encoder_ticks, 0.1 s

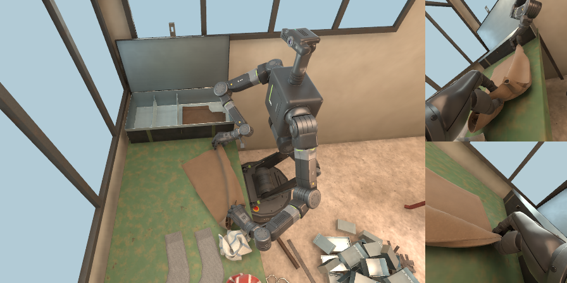R joints 64 11 -114 114 0 -106 117, 370 8 825, 37 -3 -93, 92 -8 38, 0, tips 15 40 124, 22 55 127, 3 55 125, -13 55 123, -30 57 110. L joints -6 39 31 79 104 -94 -87, 330 434 841, 24 -44 -86, -42 76 -50, 4, tips 15 -36 124, 22 -54 126, 10 -56 128, -13 -47 122, -27 -49 109. Torso joints 323. Base. Camera 489 870 1933, -7 -64 -77, -99 11 0
2772,2175,749,3345,2053,837,3375,0,15,40,124,22,55,127,3,55,125,-13,55,123,-30,57,110,1976,2493,2403,2947,3235,983,1056,4,15,-36,124,22,-54,126,10,-56,128,-13,-47,122,-27,-49,109,323,0,0,2048

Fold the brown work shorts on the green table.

2773,2176,751,3355,2054,829,3373,50,15,10,124,21,80,125,4,76,125,-13,80,122,-28,81,110,1977,2494,2402,2946,3234,984,1055,0,21,-75,103,19,-30,115,5,-39,119,-13,-48,121,-27,-49,109,323,0,0,2048
